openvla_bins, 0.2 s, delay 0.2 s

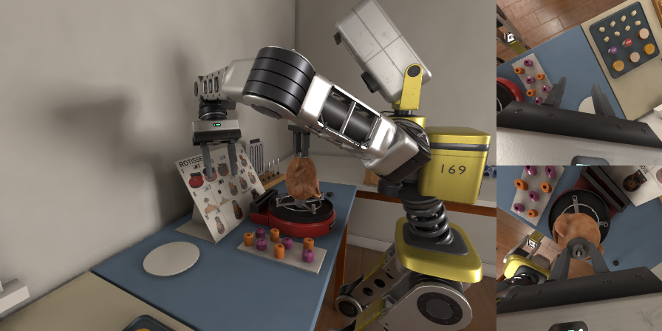R 189 -49 836, 4 97 25, -35 -22 91, 36. L -61 14 553, 17 97 -15, -93 12 -34, 48. Base. Camera 435, -3 -97 -24

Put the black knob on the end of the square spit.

133 109 129 128 135 130 83 128 128 128 128 128 128 111 128 128 128
